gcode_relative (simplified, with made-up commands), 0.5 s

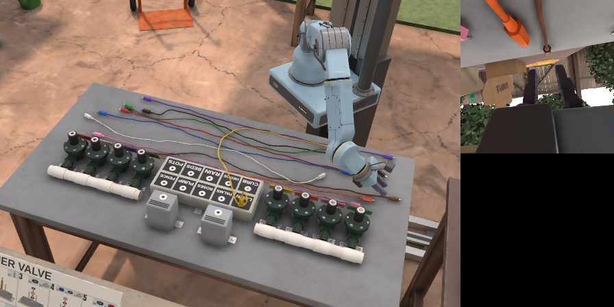R 248 623 52, -53 55 -64, -71 -70 -1, 27. Base. Camera 1264 1303 1268, -39 -60 -69, -85 52 3

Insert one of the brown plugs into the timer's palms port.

G91 G1 X-15.9 Y7.3 Z-10.7 A0.0 B0.4 C0.0 S26.9
